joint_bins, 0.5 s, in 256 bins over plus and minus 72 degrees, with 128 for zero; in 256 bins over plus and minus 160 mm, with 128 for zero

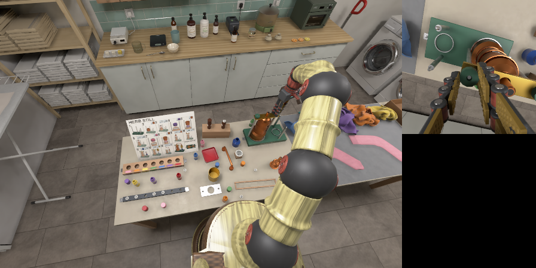R joints 25 43 22 60 0 55 -50, 707 -310 1089, 0 0 -100, -43 90 0, 27. Torso joints 417. Base. Camera 52 183 1895, 53 -2 -85, -3 -100 0

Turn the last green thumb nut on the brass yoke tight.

128 128 128 128 127 129 234 31 128 128 128 128
